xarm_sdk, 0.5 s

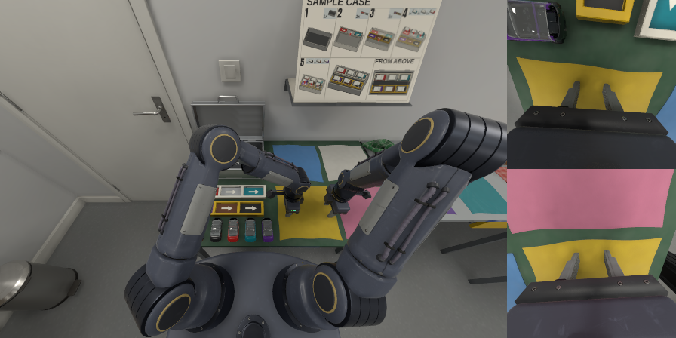R 361 -329 13, 0 0 -100, -100 0 0, 46. L 363 -148 13, 0 0 -100, 100 1 0, 43. Base. Head 0 52. Camera 47 -1 705, 61 0 -79, 0 -100 0
right.set_servo_cartesian([361.4, -328.9, 13.4, 180.0, 0.1, -89.8])
right.set_gripper_position(356)
left.set_servo_cartesian([363.4, -148.4, 13.3, 179.9, 0.1, 90.4])
left.set_gripper_position(335)
base.move(0.0, 0.0, 0.0)
head.move(0.1, 52.1)

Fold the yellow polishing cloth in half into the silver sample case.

right.set_servo_cartesian([361.2, -328.6, 11.5, 179.9, 0.0, -89.9])
right.set_gripper_position(269)
left.set_servo_cartesian([363.2, -148.2, 10.6, 180.0, 0.1, 90.4])
left.set_gripper_position(272)
base.move(-0.1, 0.0, 0.0)
